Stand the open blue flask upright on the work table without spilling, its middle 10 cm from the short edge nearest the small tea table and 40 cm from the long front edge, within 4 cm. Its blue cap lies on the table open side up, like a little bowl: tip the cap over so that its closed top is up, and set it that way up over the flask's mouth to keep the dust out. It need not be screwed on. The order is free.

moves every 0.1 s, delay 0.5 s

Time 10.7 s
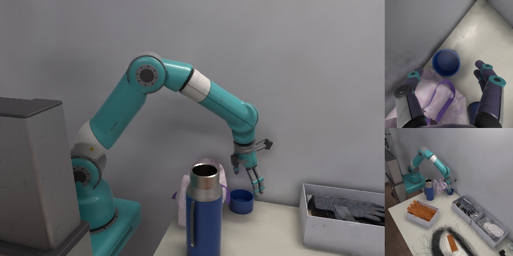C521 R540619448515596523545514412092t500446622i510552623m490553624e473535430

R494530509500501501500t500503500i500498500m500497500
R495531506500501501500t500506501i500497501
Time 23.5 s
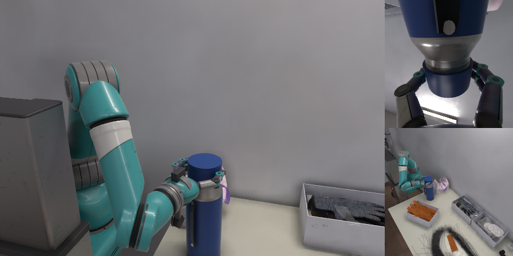C521 R505586403553500585415500553071t500456622i510541623m490541623e453535390

hold
Rt500516500i500488500m500488500
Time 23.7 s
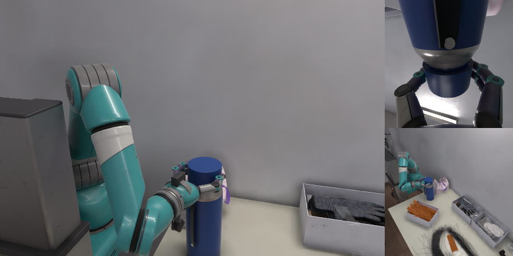C521 R505588403553500585415500553071t500456622i510541623m490541623e454536388

Rt500505500i500496500m500496500
Rt500499500i500501500m500501500
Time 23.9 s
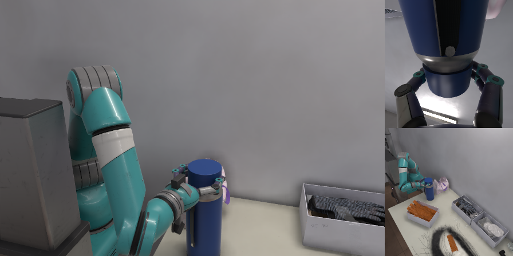C521 R505589403553500585415500553071t500456622i510541623m490541623e454536388

Rt500498500i500502500m500502500
Rt500497500i500503500m500503500
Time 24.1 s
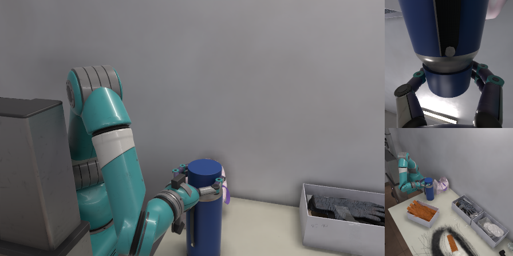C521 R505589403553500585415500553071t500456622i510541623m490541623e454536388

Rt500496500i500504500m500504500
Rt500496500i500505500m500505500
Rt500498500
Ri500502500m500502500
hold
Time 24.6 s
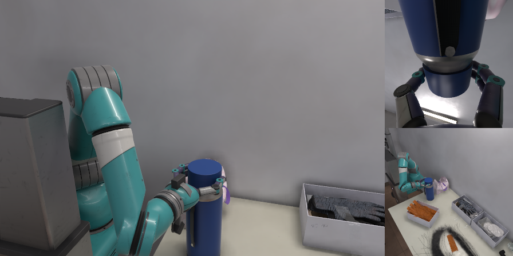C521 R505589403553500585415500553077t500453622i510544623m490544623e454536388

R500499500t500498500i500503500m500503500
R498496497498500502500t500492500i500509500m500509500
R496492494495500504500i500508500m500508500
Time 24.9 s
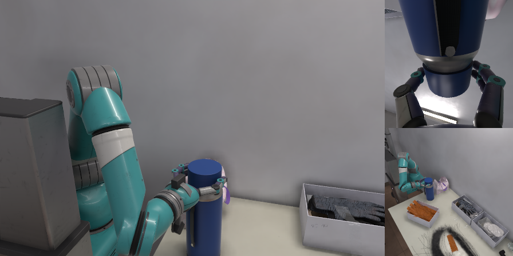C521 R505589403553500585415500553083t500450622i510548623m490548623e454536388

R493488490491500505500
R492484487488500507500
R491482484487500508500
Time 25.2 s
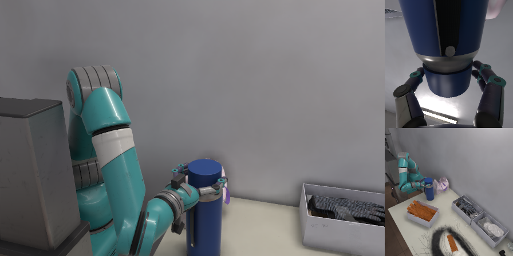C521 R505589403553500585415500553084t500450622i510549623m490549623e454536388

R490481484486500508500
R491481484486500508500
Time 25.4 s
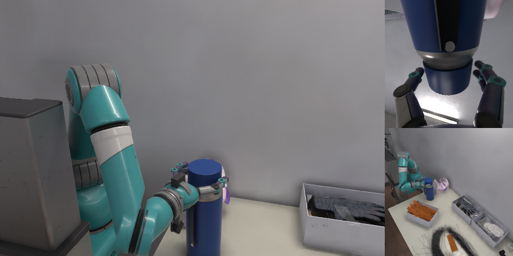C521 R504587402553504585415500553096t500444622i510555623m490555623e452534390

R492482486488500508500
R494487490491499506500
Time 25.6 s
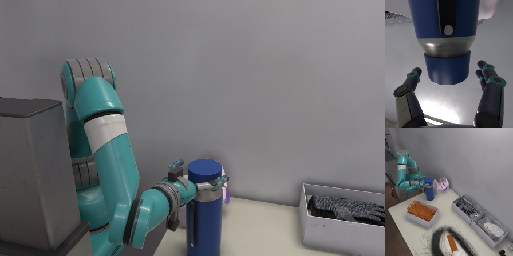C521 R503584399553514584415500553100t500443622i510556623m490556623e449531393

R496491493494499504500
R498495496497500502500
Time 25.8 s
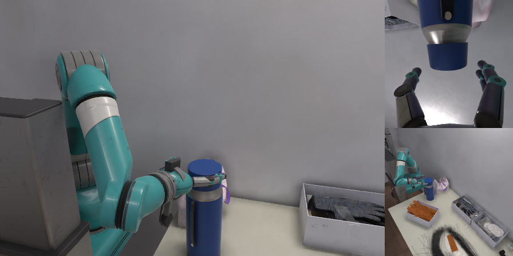C521 R500581396551525582415500553100t500442622i510557623m490556623e446529397

hold
hold
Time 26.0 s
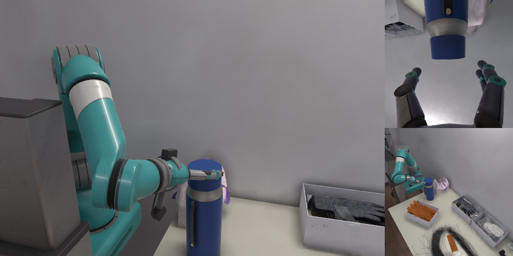C521 R499577393550536579415500553100t500442622i510557623m490556623e443527400

hold
hold
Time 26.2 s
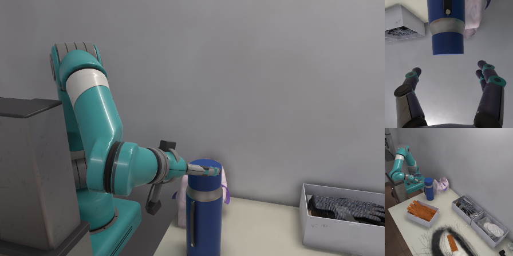C521 R498575391548541578415500553100t500442622i510557623m490556623e443526401

hold
hold
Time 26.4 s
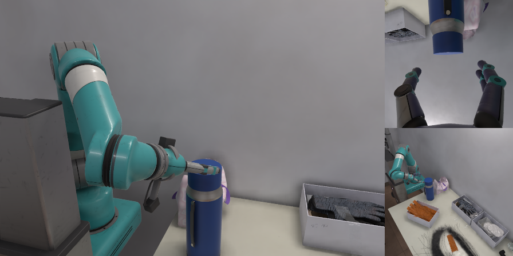C521 R497575391548542577415500553100t500442622i510557623m490556623e442526401

hold
hold
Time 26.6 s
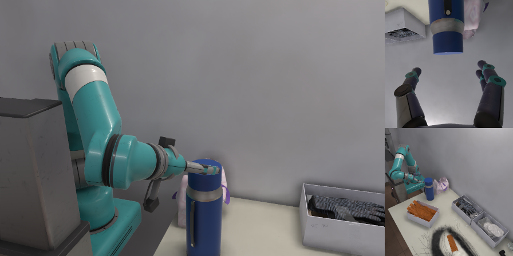C521 R497575391548542577415500553100t500442622i510557623m490556623e442526401

hold
hold
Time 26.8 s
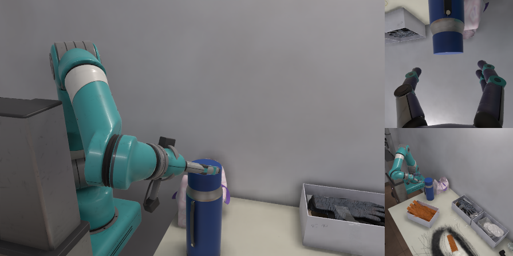C521 R497575391548542577415500553100t500442622i510557623m490556623e442526401

hold
hold
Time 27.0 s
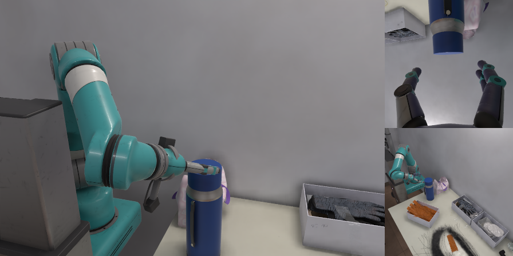C521 R497575391548542577415500553100t500442622i510557623m490556623e442526401

hold
hold
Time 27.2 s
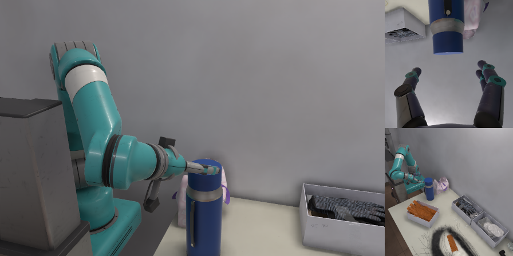C521 R497575391548542577415500553100t500442622i510557623m490556623e442526401

done
